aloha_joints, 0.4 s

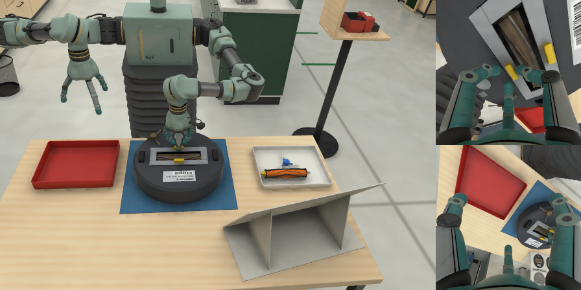R joints 109 47 -85 111 -117 129 110, 435 -229 1077, 0 0 -100, 0 100 0, 142, tips 0 -82 147, 71 41 147, -71 41 147. L joints 80 22 -77 101 -142 126 32, 479 68 908, 0 0 -100, 100 -1 0, 32, tips 0 25 147, 20 -12 147, -21 -12 147. Torso joints 330. Base. Camera 1431 58 1720, -75 12 -65, 11 99 6
[1.391, 0.389, -1.344, 1.770, -2.481, 2.194, 0.565, 0.22, 0.000, 0.025, 0.147, 0.020, -0.012, 0.147, -0.021, -0.012, 0.147, 1.903, 0.819, -1.487, 1.932, -2.043, 2.243, 1.926, 1.00, 0.000, -0.082, 0.147, 0.071, 0.041, 0.147, -0.071, 0.041, 0.147, 0.330, 0.000, 0.000, 0.000]

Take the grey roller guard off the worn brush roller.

[1.379, 0.391, -1.347, 1.771, -2.487, 2.184, 0.570, 0.18, 0.000, 0.019, 0.147, 0.016, -0.010, 0.147, -0.016, -0.010, 0.147, 1.903, 0.819, -1.487, 1.932, -2.043, 2.243, 1.926, 1.00, 0.000, -0.082, 0.147, 0.071, 0.041, 0.147, -0.071, 0.041, 0.147, 0.330, 0.000, 0.000, 0.000]
